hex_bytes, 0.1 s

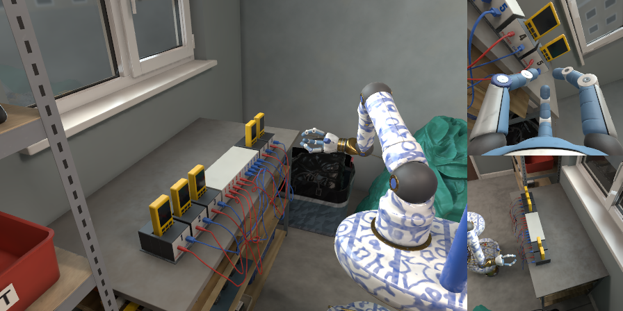R 296 634 1326, -89 4 46, 38 -50 78, 28, tips 0 -22 146, 20 11 146, -19 11 146. Base. Camera 1501, -2 47 88, 100 4 0

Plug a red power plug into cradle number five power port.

82A81279C800800800CCF800800800800800800800800800800800800
